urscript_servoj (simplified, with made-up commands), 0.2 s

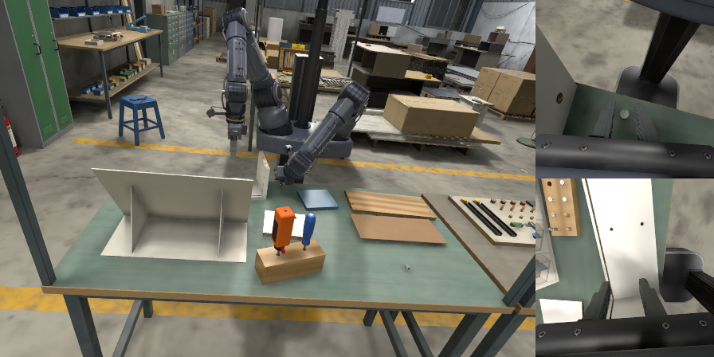R joints 22 20 9 109 -30 50 -90, 411 -331 181, 0 0 -100, -100 -9 0, 40. L joints -24 81 6 70 7 72 42, 337 -118 37, -69 -14 -71, -19 98 0, 26. Torso joints 589. Base. Camera 1476 -290 682, -87 8 -49, 4 99 11
right: servoj([0.3820, 0.3508, 0.1565, 1.8938, -0.5245, 0.8807, -1.5646])
right: rq_move(163)
left: servoj([-0.4195, 1.4052, 0.1124, 1.2268, 0.1159, 1.2584, 0.7365])
left: rq_move(195)
set_torso([0.589])
set_base([0.000, 0.000, 0.0000])

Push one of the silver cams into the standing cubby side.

left: servoj([-0.4111, 1.4294, 0.1096, 1.2250, 0.1174, 1.2340, 0.7298])
